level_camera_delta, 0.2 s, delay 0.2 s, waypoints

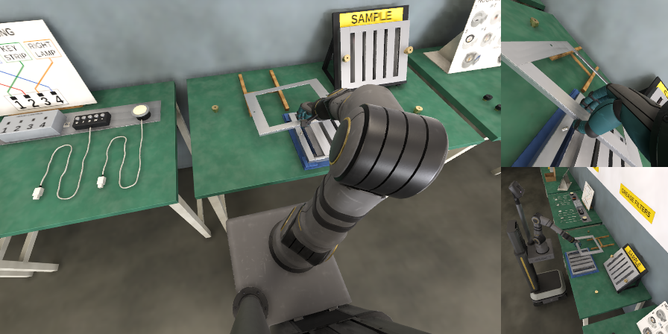R 189 517 485, -1 100 4, -21 -5 98, 15, tips 12 26 103, 20 55 105, 5 52 105. Base. Camera 602, 0 86 50, 100 0 0

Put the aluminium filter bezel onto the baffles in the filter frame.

R585500450502500499485t503515494i499489497m499493496 B500500500
